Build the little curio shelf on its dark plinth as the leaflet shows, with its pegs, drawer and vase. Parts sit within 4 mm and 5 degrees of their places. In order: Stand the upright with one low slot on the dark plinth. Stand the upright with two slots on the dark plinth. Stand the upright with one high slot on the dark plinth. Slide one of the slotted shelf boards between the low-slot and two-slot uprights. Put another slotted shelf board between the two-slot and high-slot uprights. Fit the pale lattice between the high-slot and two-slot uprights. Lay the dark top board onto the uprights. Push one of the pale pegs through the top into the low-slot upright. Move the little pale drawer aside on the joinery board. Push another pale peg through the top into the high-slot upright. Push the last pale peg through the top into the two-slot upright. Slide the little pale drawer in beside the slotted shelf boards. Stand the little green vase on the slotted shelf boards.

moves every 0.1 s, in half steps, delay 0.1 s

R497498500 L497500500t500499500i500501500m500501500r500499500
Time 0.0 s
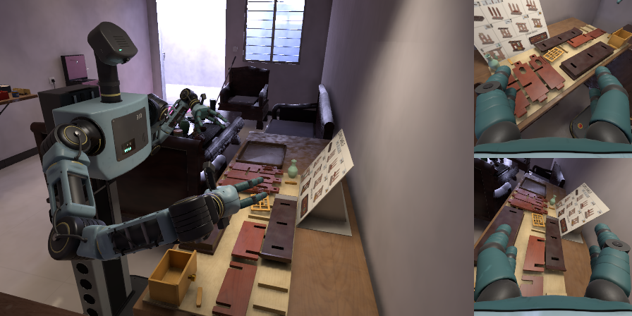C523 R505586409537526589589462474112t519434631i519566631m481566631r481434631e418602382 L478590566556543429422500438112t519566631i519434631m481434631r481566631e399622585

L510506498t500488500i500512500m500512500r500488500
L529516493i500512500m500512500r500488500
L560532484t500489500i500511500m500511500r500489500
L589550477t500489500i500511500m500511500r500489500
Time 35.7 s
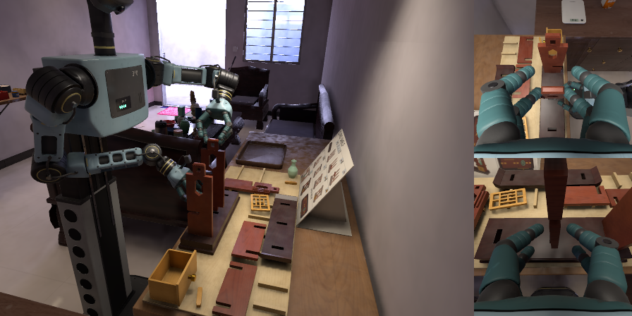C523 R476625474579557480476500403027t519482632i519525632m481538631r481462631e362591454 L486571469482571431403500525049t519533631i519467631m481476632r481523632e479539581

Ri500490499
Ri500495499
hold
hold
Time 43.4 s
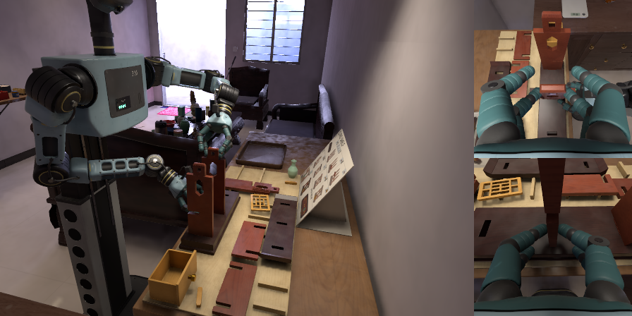C523 R476635474580556479475500403011t519486631i519514631m481538631r481463631e365593452 L486583470482570431403500525049t519533631i519467631m481476632r481523631e477544582

hold
hold
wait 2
R496500499t500492501i500509500m500493500r500507500 L498500499m500511497r500489497
R496500499499500502500m500488500r500512500 Lm500503499r500497499
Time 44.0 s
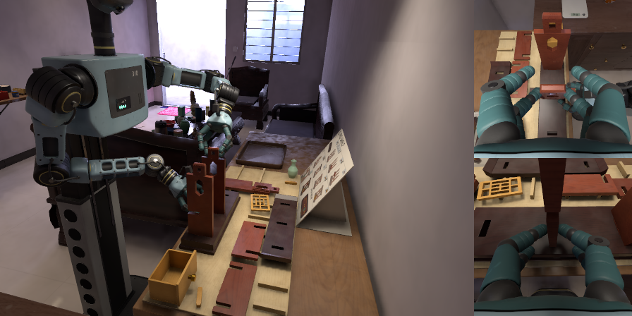C523 R476635474580557479475499403011t519486630i519514631m481538631r481463631e365593452 L486582470482570431403500525049t519533631i519467631m481476632r481523631e477544582

Ri500507500m500488499r500512500 Lt500501500i500499500m500499500r500501500
Rm500489500r500512500 Lt500504500i500496500m500497500r500503500
Rt500502499i500496499m500498499r500502499 Lt500501500i500499500
Rt500506498i500491497m500495498r500506498 Lt500499500r500502500
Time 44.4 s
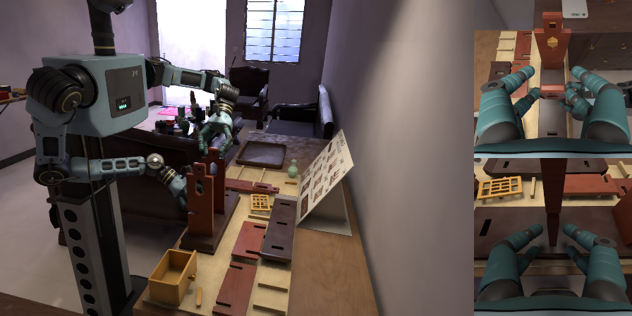C523 R476635474579557479475499403027t519478631i519522631m481526631r481472631e365593452 L486582470482570431403500525051t519534631i519467631m481474632r481525632e477544582

Rt500499500i500501500m500497500r500506500 Li500502500m500499500
Rr500507501 Li500501500m500493500r500507500
Rr500506501 Li500501500
Rr500505500
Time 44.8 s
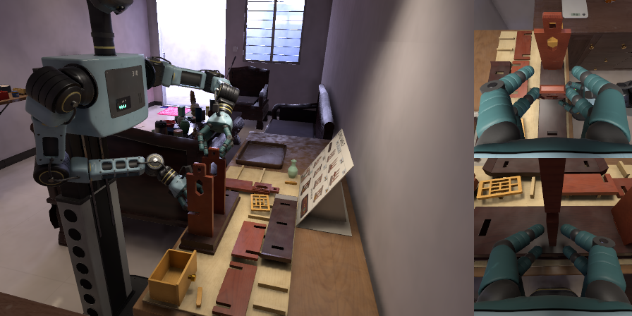C523 R476635474579557479475499403024t519479631i519519630m481523631r481476631e365593452 L486582470482570431403500525051t519533631i519466631m481472632r481528632e477544582

R495500496 L497496497
R484500500 L499486502
R469500503 L501474508500498500500
R447500511 L510460519502492501500
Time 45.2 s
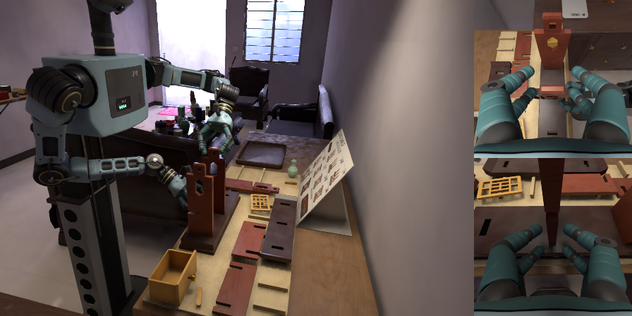C523 R476635474579557479475499403027t519478631i519522631m481522631r481479631e364593452 L486582470482570431403500525050t519533631i519467631m481467632r481533632e477544582

R435500516 L523454532503482503500
R436500518r500498500 L546458548506466502500m500500499
R451500512 L564470561509450505500
R471500507 L581482569511440506500
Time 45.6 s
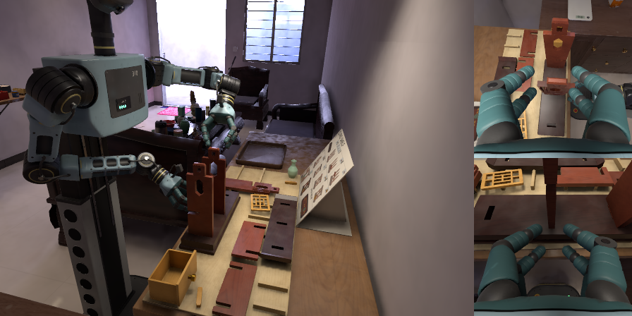C523 R466635476579557479475499403028t519478631i519522631m481522631r481480631e357590451 L490575475488571430401499516050t519533631i519467631m481467632r481533632e475541586

L586496571511434506500
Rr500499500 L591520572513430506500
L591544572513430506500
L591566572513430506500
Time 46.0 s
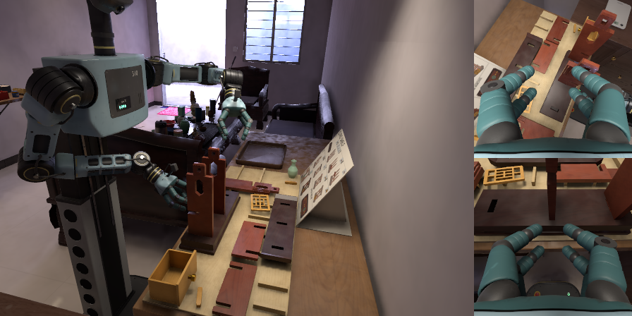C523 R463635477579557478475498403028t519478631i519522631m481522631r481478631e355589450 L506574488510575435402495479050t519533631i519467631m481467631r481533632e470537594

L589578571512430505500
L589586571512430505500
L586590568512432505500e507516488
L578600562512438505500e512520482
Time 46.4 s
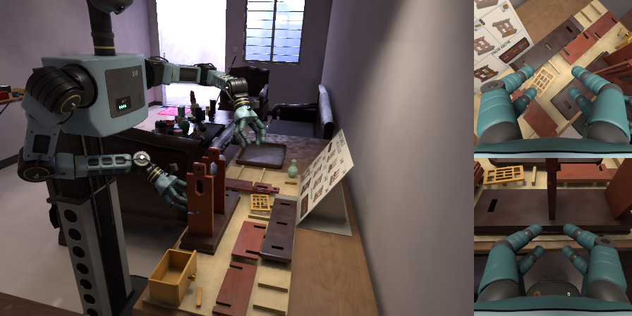C523 R463635477579557478475498403028t519478631i519522631m481522631r481478631e355589450 L522586500531580449420494441050t519533631i519467631m481467631r481533632e468539595

L571610556512444505500e516528474
L565618551510448503500e518538468
L560622550510450503500e521542462
L559624548510452503500
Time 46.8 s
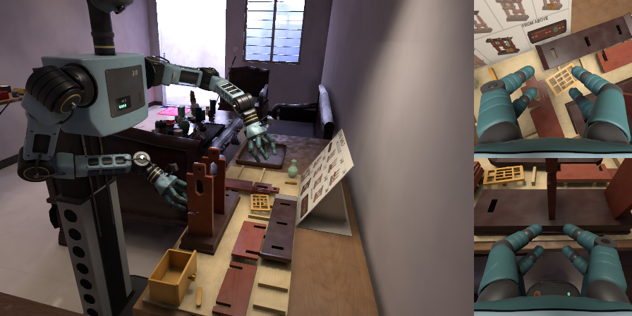C523 R463635477579557478475498403028t519478631i519522631m481522631r481478631e355588450 L536604511543584467445495417050t519533631i519467631m481467631r481533632e471543592

L556620546509456502500
L545602537509464502500
L532576527506472502500
L517542514
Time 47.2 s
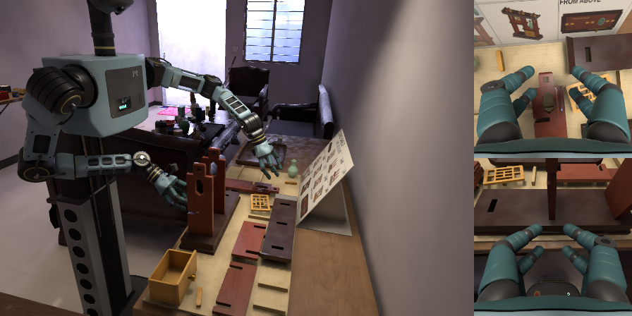C523 R463635477579557478475498403028t519478631i519522631m481522631r481478631e355589450 L546625520548586483469499405050t519533631i519467631m481467631r481533632e474551584

hold
L498504499501498498500
hold
L497500497
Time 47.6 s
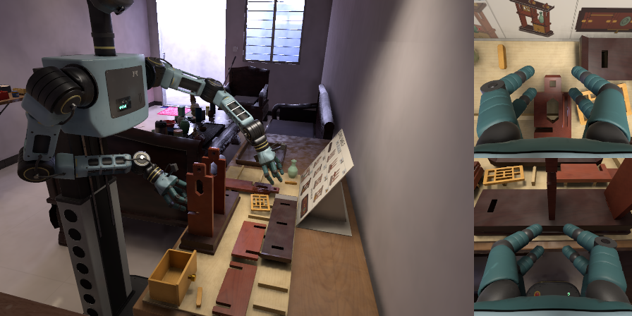C523 R463635477579557478475498403028t519478631i519522631m481522631r481478631e355589450 L549630522548587488476500403050t519533631i519467631m481467631r481533632e475553581

hold
L500508497
L503518497
L508532496
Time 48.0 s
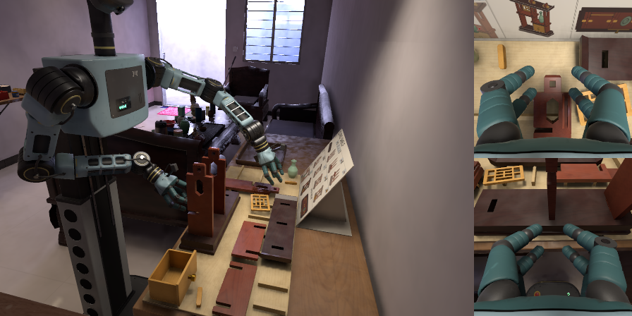C523 R463635477579557478475498403028t519478631i519522631m481522631r481478631e355589450 L549631522548587488476500403050t519533631i519467631m481467631r481533632e475554581

L509542495
L511546496
L509542495
L507532495
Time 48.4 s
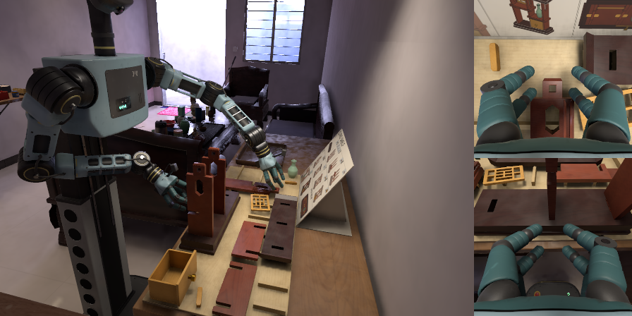C523 R463635477579557478475498403028t519478631i519522631m481522631r481478631e355589450 L551637521548587488476500403050t519533631i519467631m481467631r481533632e476557577

L505524497
L501516498
hold
hold
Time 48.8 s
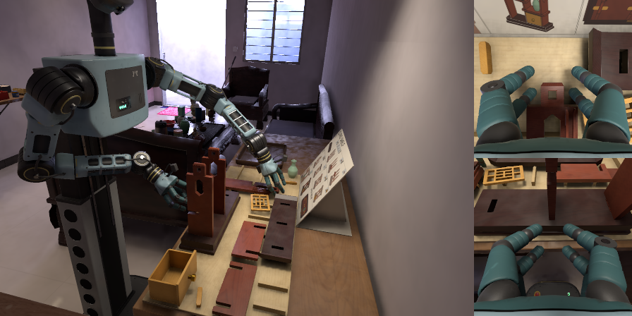C523 R463635477579557478475498403028t519478631i519522631m481522631r481478631e355589450 L552643521548587488476500403050t519533631i519467631m481467631r481533632e476559574

hold
Lr500499500
Lm500510501r500488500
Lm500515498r500483497
Lm500515498r500483497
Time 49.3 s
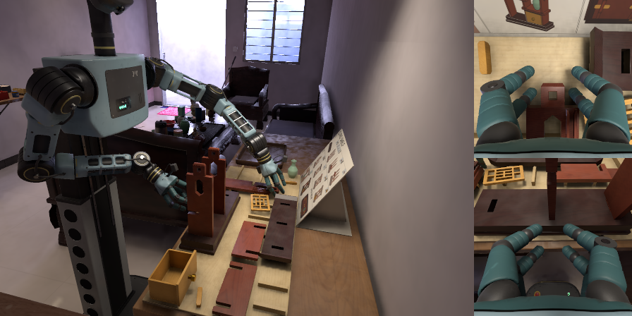C523 R463635477579557478475498403028t519478631i519522631m481522631r481478631e355589450 L552643521548587488476500403050t519533631i519467631m481468631r481531632e476560574

Lm500515497r500484496
Lm500516495r500484495
Lr500484495
Lm500516495
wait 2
R499494517500496500500t500488500i500512500m500512500r500488500 L497488497502500501500
R502486538500490500500t500484500i500516500m500516500r500484500 L496474499502500504500
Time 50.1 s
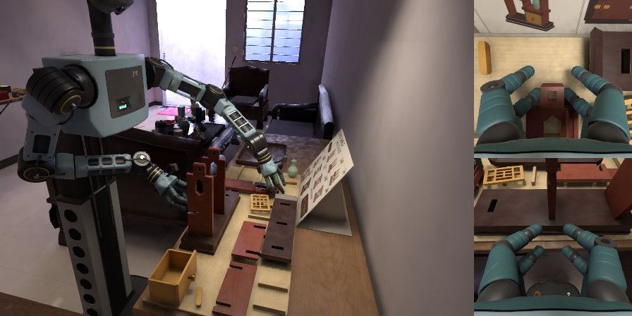C523 R463635477579557478475498403028t519478631i519522631m481522631r481478631e355589450 L552643521548587488476500403050t519533631i519467631m481476631r481523631e476560574

R507476573502482501500 L494454501502500507500
R511468600503474500500e530510517 L493438502501500508500
R513462617503470500500e545518511 L492426501502500510500
R514460618503470500500e561528501 L489418501503500513500
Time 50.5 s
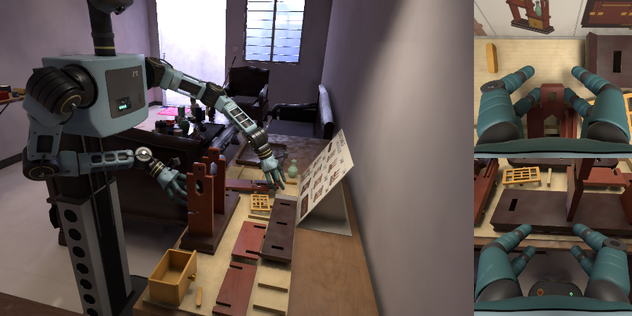C523 R464632488580558486483499401057t519463631i519536631m481537631r481464631e357589453 L552637521546588489476500403050t519533631i519467631m481476631r481523631e477556576

R511466600502474501500e562528497 L480406502504500514500
R506476575502480501500e555524493 L471396504504500517500
R503486544500486500500e536514494 L458386507505500519500
Re517508496 L451382509506500521500
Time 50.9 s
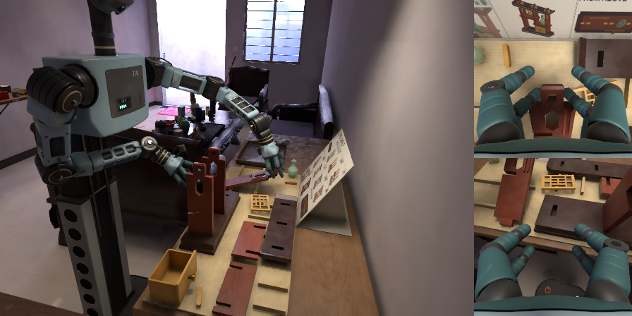C523 R467626506581558498498499400059t519462631i519537631m481538631r481462631e367593453 L549622522539592490476500403050t519533631i519467631m481476631r481523631e477549580

L440384513506500521500
L430390515505500522500
L421398518505500522500
L414404520507500524500
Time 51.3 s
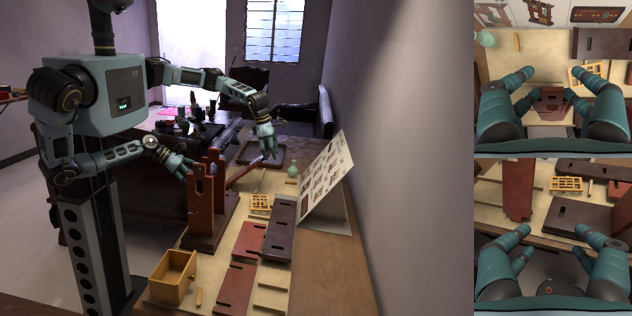C523 R467626509582558501501499400059t519462631i519537631m481538631r481462631e369594453 L539603524528596493476500403050t519533631i519467631m481476631r481523631e475541586

L405414521507500524500
L398424523507500524500
R497498497 L396432523507500524500e472470537
L396438523507500524500
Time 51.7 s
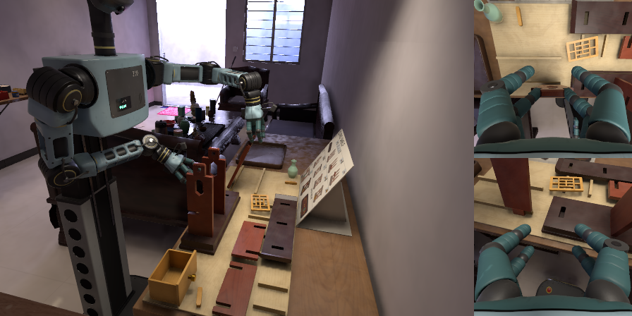C523 R467626509582558501501499400059t519462631i519537631m481538631r481462631e369594453 L524588528516599496476500403050t519533631i519467631m481476631r481523631e471536593

L398442523505498522500
L408446517505494522500
L430458507503480521500
L452470492502464523500
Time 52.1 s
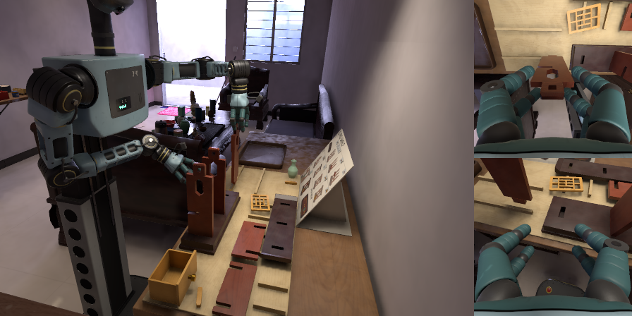C523 R467626509582558501502499400059t519462631i519537631m481538631r481462631e369594453 L507578532504600499477500403050t519533631i519467631m481476631r481523631e466532598

L474480478502448523500
L489486470499440523500
L495490468499436523500
L495492468498434522500
